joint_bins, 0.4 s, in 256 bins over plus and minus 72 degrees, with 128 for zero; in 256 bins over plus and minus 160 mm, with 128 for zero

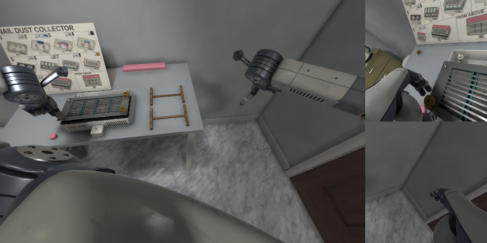R joints 91 22 -96 94 52 -94 108, 621 -83 111, 8 2 -100, 82 -57 6, 96, tips 15 -29 113, 21 122 114, 4 122 115, -12 123 111, -29 119 90. L joints 27 131 -65 130 58 -54 116, 242 603 95, -2 -1 -100, -13 -99 1, 37, tips 14 -21 124, 24 -73 126, 6 -73 125, -10 -41 59, -22 -40 54. Torso joints 600. Base. Head 23 54. Camera 117 28 521, 54 23 -81, 39 -92 0

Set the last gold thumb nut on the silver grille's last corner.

128 128 128 128 128 128 128 255 128 128 128 128 128 128 128 128 128 128 128 128 128 128 128 128 131 130 128 132 128 125 101 129 127 128 128 129 128 128 128 128 128 127 131 129 129 131 128 128 128 128 128 128
